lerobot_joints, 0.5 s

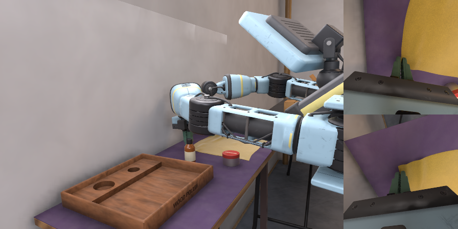R joints 141 20 -103 61 -74 90 -55, 660 -164 16, -4 1 -100, -100 -8 4, 3. L joints 134 4 -89 52 96 -97 -37, 645 40 13, -5 -1 -100, -99 -9 5, 4. Torso joints 220. Base. Camera 51 849 327, 63 -76 -18, -77 -63 -6
{"right_j1.pos": 140.9, "right_j2.pos": 20.0, "right_j3.pos": -102.6, "right_j4.pos": 60.9, "right_j5.pos": -73.8, "right_j6.pos": 90.4, "right_j7.pos": -55.3, "right_grip.pos": 3, "left_j1.pos": 134.1, "left_j2.pos": 4.4, "left_j3.pos": -88.8, "left_j4.pos": 51.9, "left_j5.pos": 96.3, "left_j6.pos": -96.9, "left_j7.pos": -37.0, "left_grip.pos": 4, "t1.pos": 220.3, "forward.pos": 0.0, "left.pos": 0.0, "turn_left.pos": 0.0}

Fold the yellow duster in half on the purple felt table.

{"right_j1.pos": 149.1, "right_j2.pos": 29.6, "right_j3.pos": -100.5, "right_j4.pos": 82.5, "right_j5.pos": -72.6, "right_j6.pos": 93.0, "right_j7.pos": -43.2, "right_grip.pos": 3, "left_j1.pos": 140.1, "left_j2.pos": 11.9, "left_j3.pos": -85.6, "left_j4.pos": 74.4, "left_j5.pos": 99.5, "left_j6.pos": -99.9, "left_j7.pos": -21.7, "left_grip.pos": 1, "t1.pos": 218.8, "forward.pos": -0.1, "left.pos": -0.1, "turn_left.pos": 0.0}
